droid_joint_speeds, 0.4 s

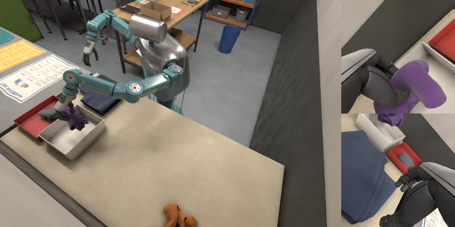R joints 145 73 -109 127 94 -61 25, 484 -241 973, 3 2 -100, 85 53 4, 67, tips 15 6 124, 22 88 125, 4 88 126. L joints 110 13 -70 54 48 -91 59, 741 165 975, 1 0 -100, -91 -42 -1, 16, tips 14 -32 124, 21 -64 125, 4 -64 125. Torso joints 156. Base. Camera 632 863 1684, -40 -47 -79, -82 57 7

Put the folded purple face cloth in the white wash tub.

[0.00, 0.00, 0.00, 0.00, 0.00, 0.00, 0.00, 0.29, 0.000, 0.000, 0.000, 0.000, 0.000, 0.000, 0.000, 0.000, 0.000, -0.14, 0.16, 0.00, 0.37, -0.03, -0.09, 0.20, 0.99, 0.000, 0.000, 0.000, 0.000, 0.000, 0.000, 0.000, 0.000, 0.000, 0.000, 0.000, 0.000, 0.000]
